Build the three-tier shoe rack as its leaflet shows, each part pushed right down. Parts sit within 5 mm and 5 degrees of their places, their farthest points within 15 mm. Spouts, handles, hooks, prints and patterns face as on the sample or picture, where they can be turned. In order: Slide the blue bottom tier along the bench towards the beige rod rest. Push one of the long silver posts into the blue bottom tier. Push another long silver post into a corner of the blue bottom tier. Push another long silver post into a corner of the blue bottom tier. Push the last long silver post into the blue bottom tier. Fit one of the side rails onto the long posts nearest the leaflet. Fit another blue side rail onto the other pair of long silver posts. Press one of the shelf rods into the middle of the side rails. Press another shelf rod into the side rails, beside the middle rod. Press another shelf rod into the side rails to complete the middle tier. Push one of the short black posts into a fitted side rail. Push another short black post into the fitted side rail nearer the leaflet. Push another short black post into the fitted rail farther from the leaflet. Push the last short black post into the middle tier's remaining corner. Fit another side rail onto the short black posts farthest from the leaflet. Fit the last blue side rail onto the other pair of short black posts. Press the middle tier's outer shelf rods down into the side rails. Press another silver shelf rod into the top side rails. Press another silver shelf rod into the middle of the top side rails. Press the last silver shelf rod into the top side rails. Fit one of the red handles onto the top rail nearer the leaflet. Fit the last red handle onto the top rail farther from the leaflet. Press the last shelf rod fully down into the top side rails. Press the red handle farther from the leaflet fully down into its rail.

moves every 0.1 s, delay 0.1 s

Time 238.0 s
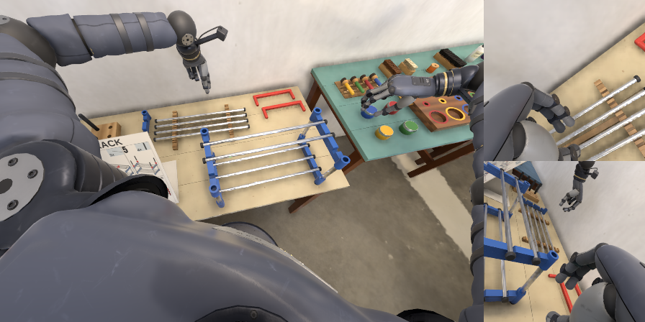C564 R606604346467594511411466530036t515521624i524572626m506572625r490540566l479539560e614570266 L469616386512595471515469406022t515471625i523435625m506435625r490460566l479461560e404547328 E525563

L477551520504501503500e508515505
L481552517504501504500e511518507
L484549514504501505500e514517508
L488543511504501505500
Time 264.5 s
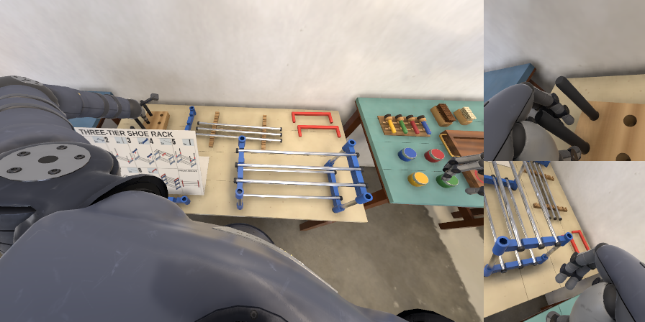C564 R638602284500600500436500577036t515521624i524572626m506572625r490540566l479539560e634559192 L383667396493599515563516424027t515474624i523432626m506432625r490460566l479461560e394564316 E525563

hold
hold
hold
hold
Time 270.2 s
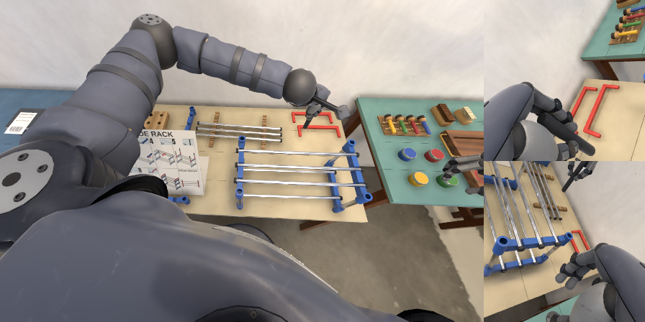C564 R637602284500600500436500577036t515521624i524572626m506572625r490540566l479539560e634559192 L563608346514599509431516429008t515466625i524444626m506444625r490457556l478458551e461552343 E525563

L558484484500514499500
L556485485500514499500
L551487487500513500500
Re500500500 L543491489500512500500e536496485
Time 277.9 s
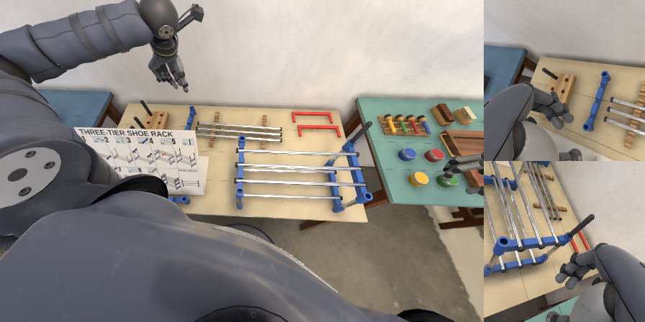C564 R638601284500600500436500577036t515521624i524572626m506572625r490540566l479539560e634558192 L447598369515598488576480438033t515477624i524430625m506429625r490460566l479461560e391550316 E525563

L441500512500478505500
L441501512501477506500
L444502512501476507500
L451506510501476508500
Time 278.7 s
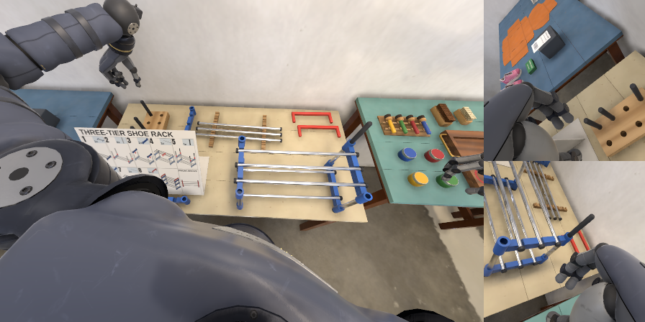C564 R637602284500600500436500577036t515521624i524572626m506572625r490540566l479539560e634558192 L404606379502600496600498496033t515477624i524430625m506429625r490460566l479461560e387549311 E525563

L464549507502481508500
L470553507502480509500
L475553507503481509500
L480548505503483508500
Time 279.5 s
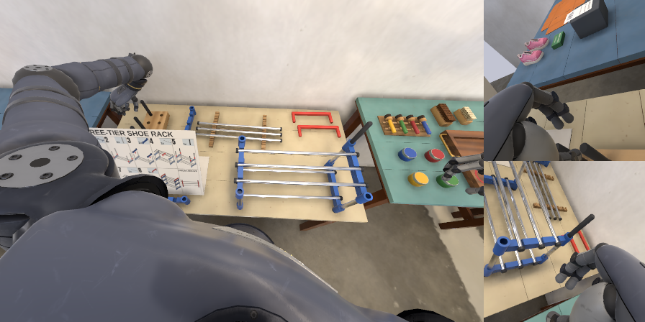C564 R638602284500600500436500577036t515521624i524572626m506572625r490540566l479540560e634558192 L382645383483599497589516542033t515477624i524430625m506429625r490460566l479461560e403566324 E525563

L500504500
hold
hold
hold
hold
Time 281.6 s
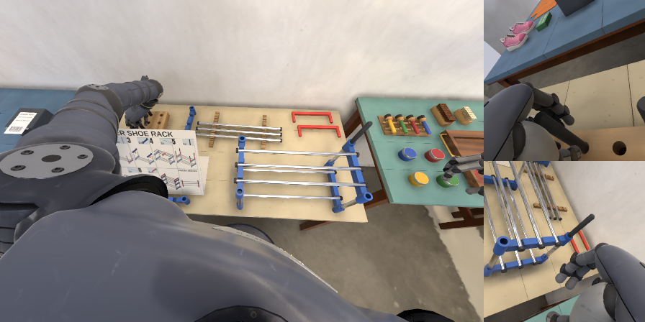C564 R638601284500600500436500577036t515521624i524572626m506572625r490540566l479540560e634558192 L382666383484599498590516542026t515473625i523433626m506433625r490460566l479461560e416579328 E525563

Lt500493500i500507500m500505500
Lt500493500i500507500m500505500
Lt500494500i500507500m500505500
Lt500495500i500507500m500505500
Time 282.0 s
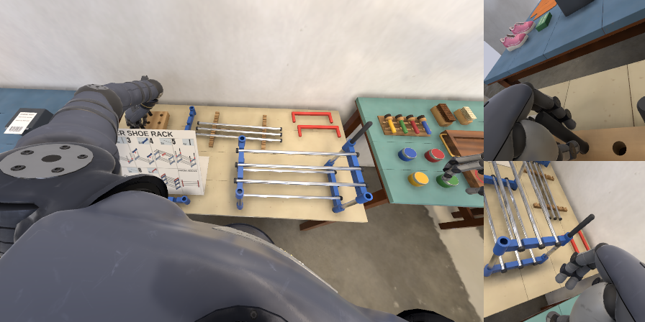C564 R637601284500600500436500577036t515521624i524572626m506572625r490540566l479540560e634558192 L382666383484599498590515542012t515466625i524441626m506438626r490460566l479461560e416579328 E525563

Lt500499500i500507500m500503500
Lt500496499i500503499m500502499
Lt500490497i499503498m500503498r500500499l500500499
Lt501485495i499504497m500505497r500500497l500500497
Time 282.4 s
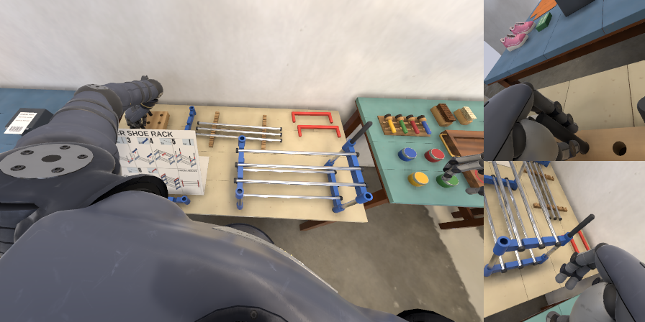C564 R637601284500600500436500577036t515521624i524572626m506572625r490540566l479539560e634558192 L382666384484599498590515542009t515465625i524445626m506440626r490460566l479461560e416579328 E525563

Ll501500497
Li499505498r500500497
Lt501489496i498506498m499507497r500500497l501499497
hold
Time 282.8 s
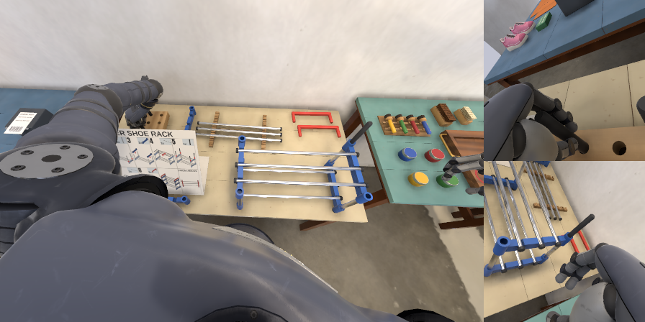C564 R637601284500600500436500577036t515521624i524572626m506572625r490540566l479539560e634558192 L382666383484599498590515542007t515463624i524444625m507439625r490460562l479461557e416579328 E525563

Lr500500497l500500498
Lr500500497l500500498
L500498499
L500486500
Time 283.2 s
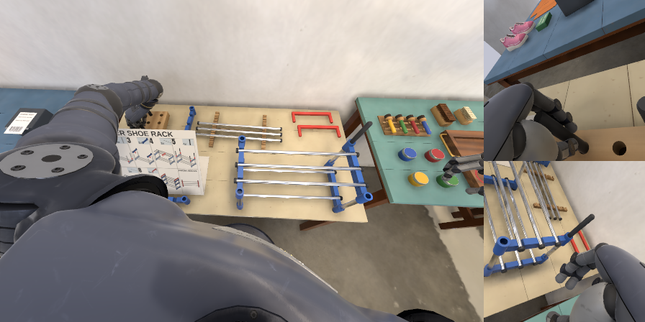C564 R638601284500600500436500577036t515521624i524572626m506572625r490540566l479539560e634558192 L382666383484599498590515542007t515464624i524444625m506439625r491460559l479460553e416579328 E525563

L500473500499501500500i499505498r499499498l500499498
L500469499498502499500
L503471499497505496500
L508471498493511491500r500498499l500499499
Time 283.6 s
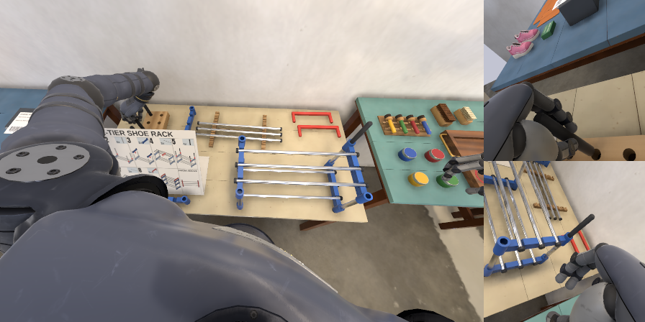C564 R638601284500600500436500577036t515521624i524572626m506572625r490540566l479540560e634558192 L383656383485599496591515539007t515464624i524444625m506439625r490459557l479459551e409573326 E525563

L511469497490516488500e477474490
L513467496489519486500e478474488
L514466495489520485500
L514466495489520485500
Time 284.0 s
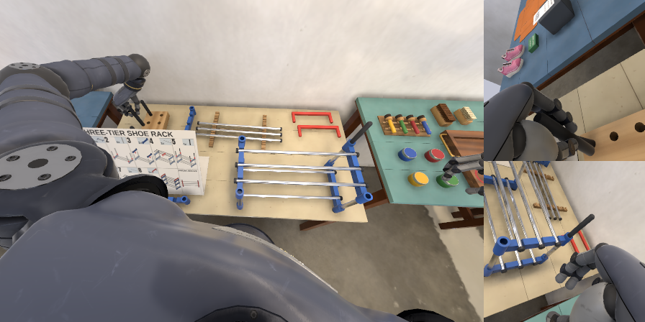C564 R638602284500600500436500577036t515521624i524572626m506572625r490540566l479539560e634558192 L388642381501599484599502514007t515464624i524444625m506439625r490458556l478458551e399562322 E525563

L515466496489521485500
L515466496490521485500
L515466496491521485500
L516466496492522485500
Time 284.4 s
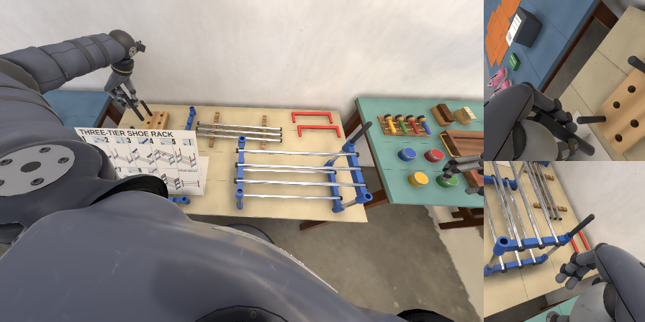C564 R637602284500600500436500577036t515521624i524572626m506572625r490540566l479539560e634558192 L396625378515592464595477481007t515464624i524444625m506439625r490458556l478458551e391554315 E525563

L517466495493522485500
L519467494494522485500
L522468494495523485500
L526470492496523485500
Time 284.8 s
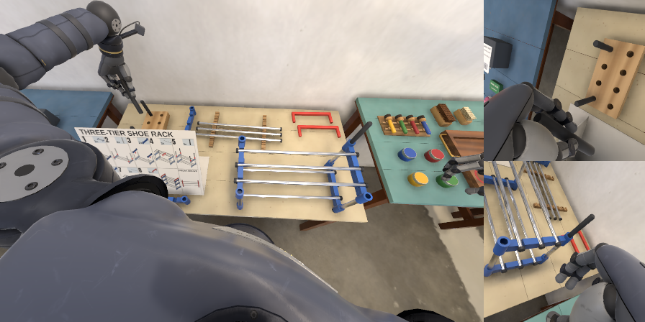C564 R638602284500600500436500577036t515521624i524572626m506572625r490540566l479539560e634558192 L404612376520585451579457457007t515464624i524444625m506439625r490458556l478458551e389551312 E525563

L529474491497523485500
L529479490498523485500
L529484490499523485500
L531488490501523485500
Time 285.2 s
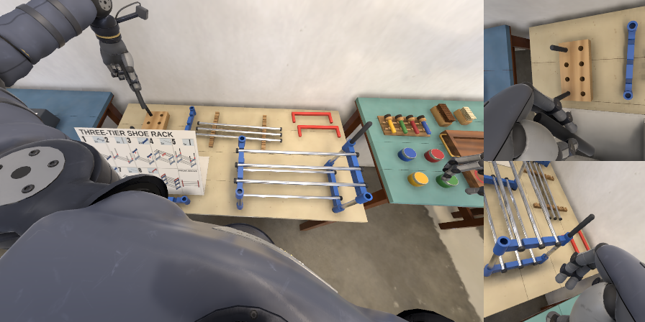C564 R637602284500600500436500577036t515521624i524572626m506572625r490540566l479539560e634558192 L416601371519579441549440436007t515464624i524444625m506439625r490458556l478458551e387549310 E525563

L532491489502523485500
L535494487503523486500
L539496486504522486500
L542498485506522486500
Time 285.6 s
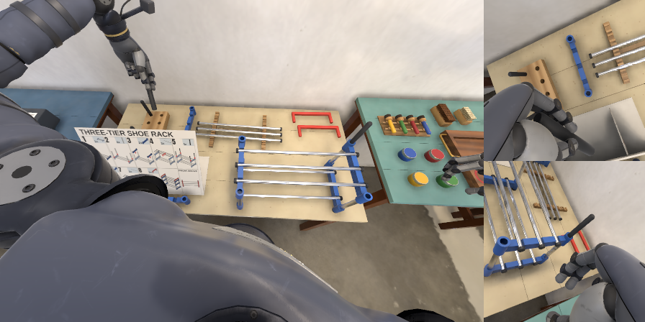C564 R638602284500600500436500577036t515521624i524572626m506572625r490540566l479540560e634558192 L431597366514577438510437423007t515464624i524444625m506439625r490458556l478458551e385549308 E525563

L543500485508522486500
L544500484509522487500
L545499483510522487500
L545499482512521487500
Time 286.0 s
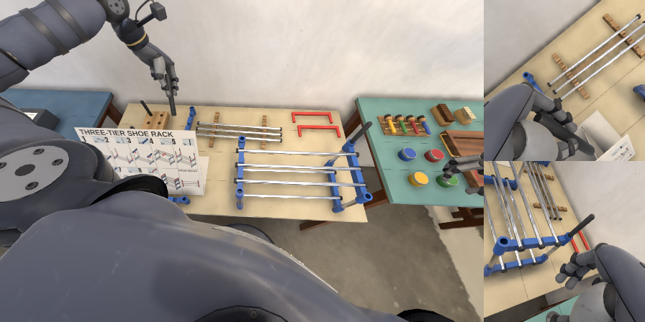C564 R638602284500600500436500577036t515521624i524572626m506572625r490540566l479539560e634558192 L449597359509582444471448420007t515464624i524444625m506439625r490458556l478458551e384549306 E525563

L545499482513520488500
L546499482515520489500
L546499481516519489500
L546500481518518490500
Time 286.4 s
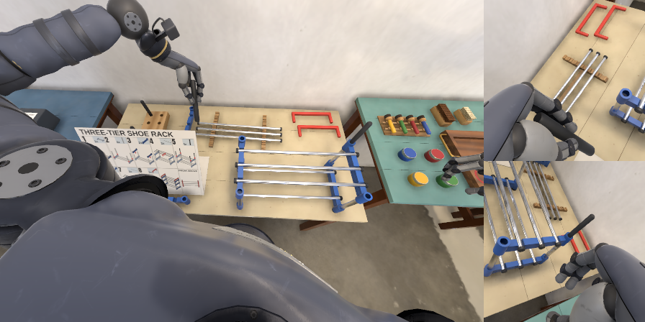C564 R638602284500600500436500577036t515521624i524572626m506572625r490540566l479540560e634558192 L469597351508591459439472426007t515464624i524444625m506439625r490458556l478458551e385549307 E525563

L546500481519518491500e505501509
L547500480520517493500e509501514
L545499481521515494500
L538500483521513495500
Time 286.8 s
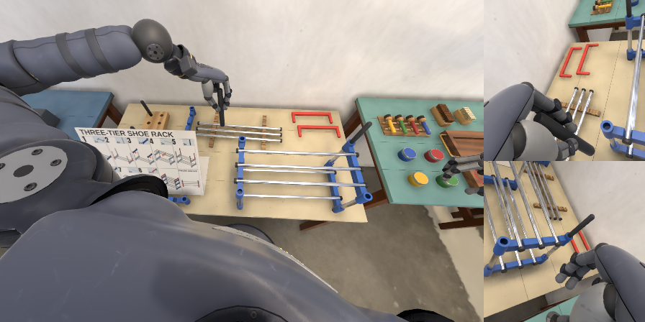C564 R637602284500600500436500577036t515521624i524572626m506572625r490540566l479540560e634558192 L492597343513598488418503443007t515464624i524444625m506440625r490458556l478458551e389550312 E525563

L530502486518511495500
L520510490511507497500
L512516495
L506512498
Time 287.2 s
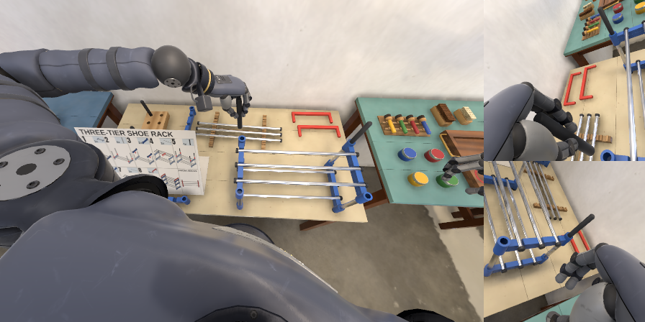C564 R637602284500600500436500577036t515521624i524572626m506572625r490540566l479539560e634558192 L501600339516599504413516454007t515464624i524444625m506440625r490458556l478458551e392553316 E525563

hold
L500501500
hold
L500502499
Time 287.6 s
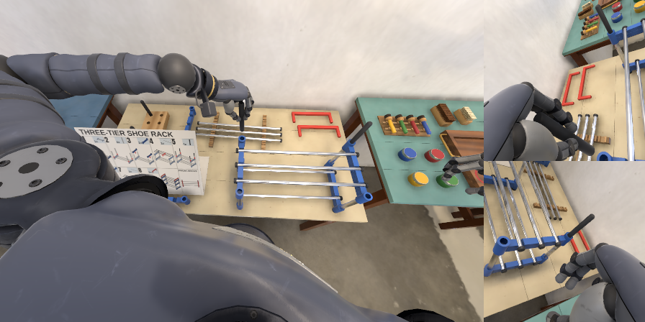C564 R638602284500600500436500577036t515521624i524572626m506572625r490540566l479540560e634558192 L503602339516599504413516454007t515464624i524444625m506440625r490458556l478458551e393554317 E525563

L501512499499500501500
L502522499499500503500
L501524500
L501519500500500501500
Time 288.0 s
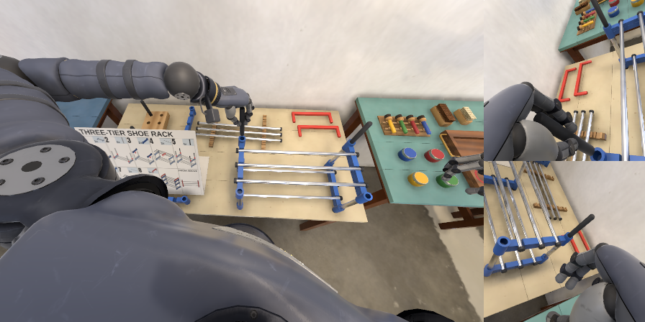C564 R637602284500600500436500577036t515521624i524572626m506572625r490540566l479540560e634558192 L503610338514599503412513454007t515464624i524444625m506440625r490458556l478458551e395557319 E525563

L500512500
L500505500
L500502500
L500502500
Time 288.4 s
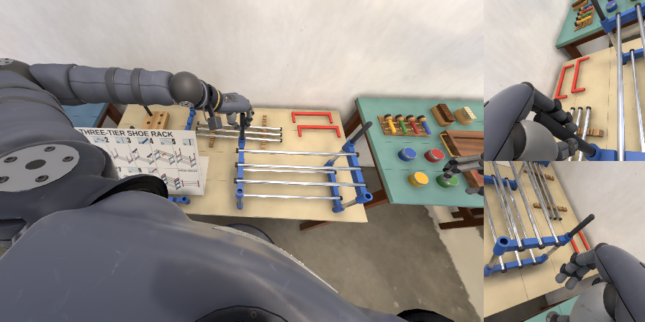C564 R638602284500600500436500577036t515521624i524572626m506572625r490540566l479540560e634558192 L503613338513599503412513454007t515464624i524444625m506440625r490458556l478458551e396558319 E525563

L500504500
L500505500
hold
L499501500
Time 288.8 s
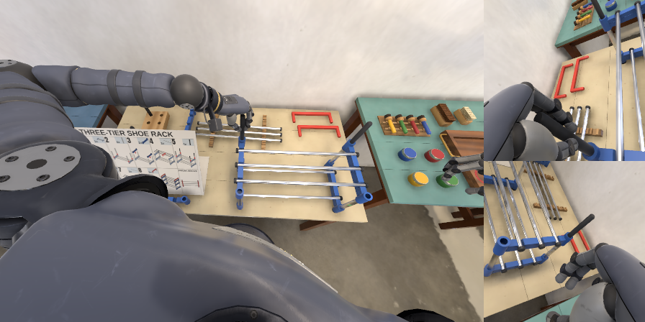C564 R638602284500600500436500577036t515521624i524572626m506572625r490540566l479539560e634558192 L503615338514599503412513454007t515464624i524444625m506440625r490458556l478458551e396559319 E525563

hold
hold
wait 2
L499502499500500499500
L499504498500500498500
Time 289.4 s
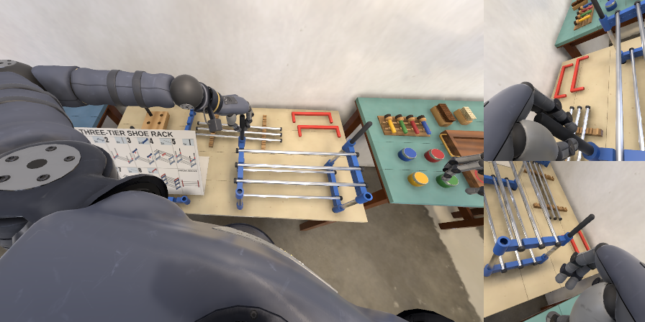C564 R637602284500600500436500577036t515521624i524572626m506572625r490540566l479539560e634558192 L503615338514599503412513454007t515464624i524444625m506440625r490458556l478458551e395559319 E525563

L499507498
L499510499
L499513501500500500500
L499515501
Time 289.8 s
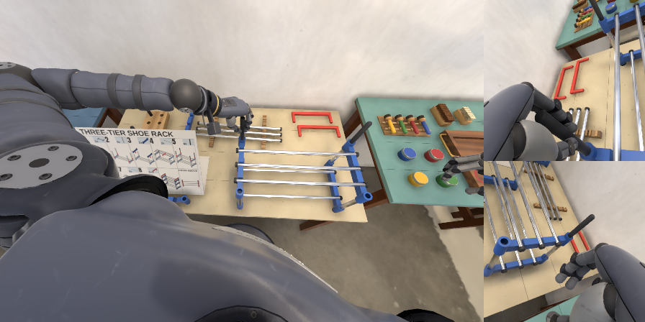C564 R638602284500600500436500577036t515521624i524572626m506572625r490540566l479540560e634558193 L503616338516599503412516454006t515463624i524444625m506439625r490458556l478458551e395559319 E525563

L499517501
L499517501
L499518501499500501500t498491497r500499500
L499519501
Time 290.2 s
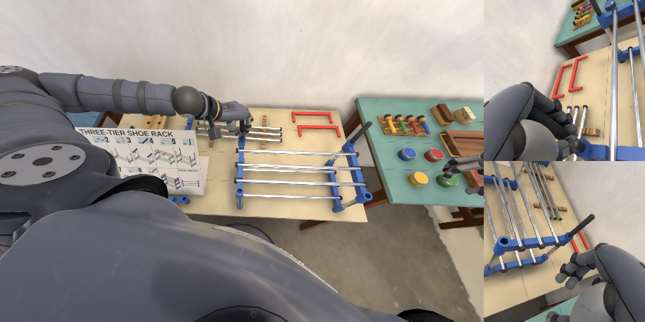C564 R637602284500600500436500577036t515521624i524572626m506572625r490540566l479540560e634558193 L503621338516599503412516454003t518461623i523448624m506438625r490458556l478458551e395561318 E525563

L498521501498499502500t496493498i500500501m500509497e503504503
L497524501t499492497i500502499m500507498e504505503
L497524501
L497524500498499502500
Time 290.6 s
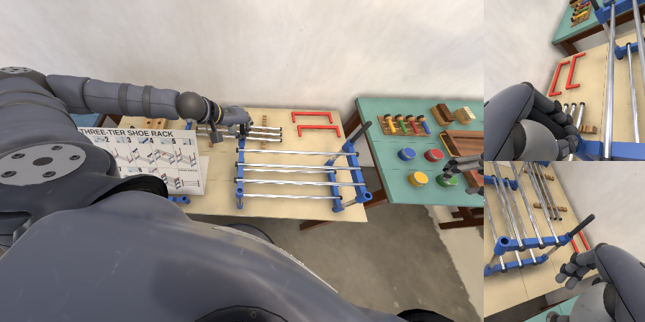C563 R637602284500600500436500577036t515521624i524572626m506572625r490540566l479539560e634558193 L503625338516599503412516454002t518461623i523449624m506439625r490457556l478458551e396562320 E525563

L496525500
L495525501
hold
hold
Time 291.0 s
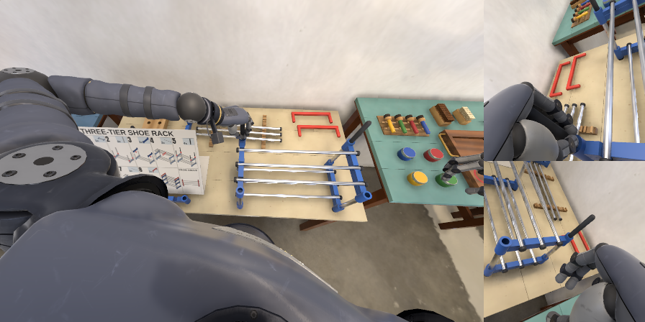C563 R638601284500600500436500577036t515521624i524572626m506572625r490540566l479540560e634558194 L504625339516599504413516454002t518461623i523449623m506439625r490457556l478458551e397563321 E525563

L496516501496500501500t499494498m500505498
L497508501496500499500t500498500i500501500m500502500
L498504501t500501500i500499500m500499500
L499500500498500499500t500502500i500498500m500498500
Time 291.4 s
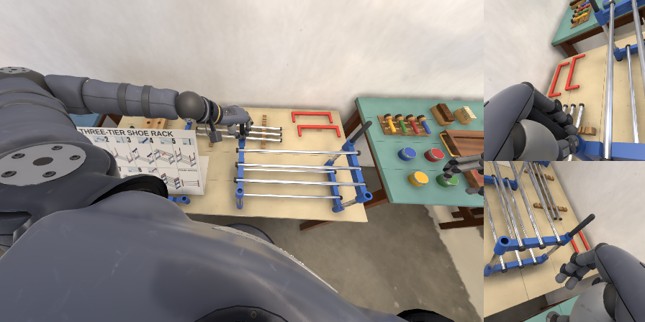C564 R637601284500600500436500577036t515521624i524572626m506572625r490540566l479540560e634558193 L503625338517599502413516454003t518462623i523449624m506438626r490457556l478458551e396562319 E525563

L499487500t500503500i500496500m500497500
L500472500t500504500i500495500m500496500
L500460499t499511500i501486501m500491499r500502503l500501504
L500456499t498511501i501486502m500495500r500503504l500501503
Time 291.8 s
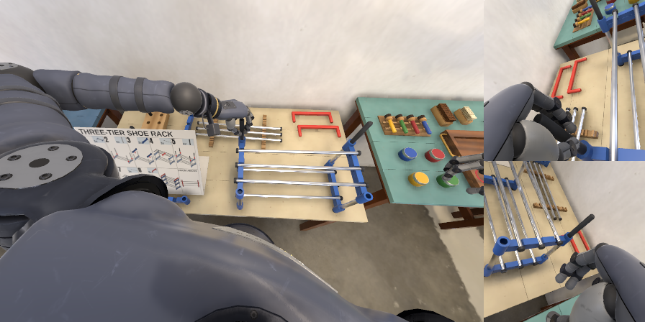C564 R638601284500600500436500577036t515521624i524572626m506572625r490540566l479540560e634558192 L503614337518598501413516454016t518467623i523442624m506432625r490458557l478459552e394558318 E525563

L500458500t498509501r500502506l501502506
L496465502499499500500i500495501l500501503
L483479510498493501500t499502500l500500503
L469491519498487502500t499501500r500500502l500500502
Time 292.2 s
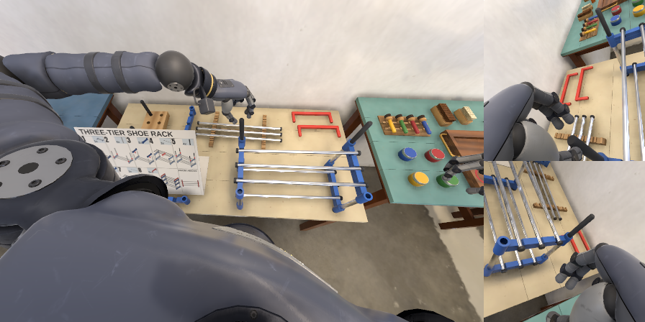C564 R637601284500600500436500577036t515521624i524572626m506572625r490540566l479540560e634558192 L501600338517598500414515452031t516476624i524431626m506429626r490460562l478460556e392554317 E525563

L457497526497483502500r500500502
L450500529497480502500i500499500r500500502
L448500530497479502500r500500502l501500501
L448500530497479503500
